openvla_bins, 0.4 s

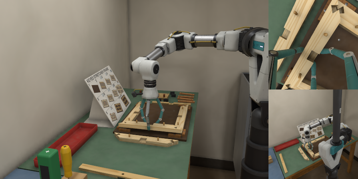R 82 180 1236, 3 97 26, 28 -26 92, 48, tips 0 -37 199, 23 15 198, -23 15 198. Base. Camera 556, -2 -96 -27

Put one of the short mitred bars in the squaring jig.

130 133 133 128 128 128 48 128 129 128 128 128 128 128 128 128 128 128 128
